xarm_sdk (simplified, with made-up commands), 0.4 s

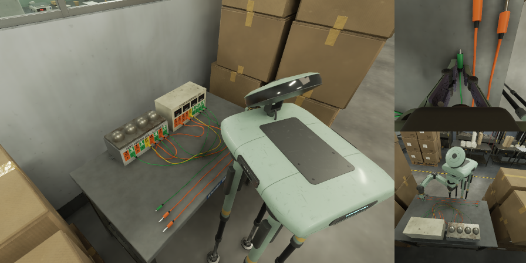R 579 -272 19, 5 -8 -100, -89 -46 0, 12. Base. Camera -331 499 952, 69 -28 -67, -36 -93 3
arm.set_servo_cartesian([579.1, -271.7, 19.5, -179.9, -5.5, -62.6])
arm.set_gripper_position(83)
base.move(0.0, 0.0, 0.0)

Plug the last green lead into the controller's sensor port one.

arm.set_servo_cartesian([578.8, -270.4, 40.4, -179.9, -5.5, -61.1])
arm.set_gripper_position(0)
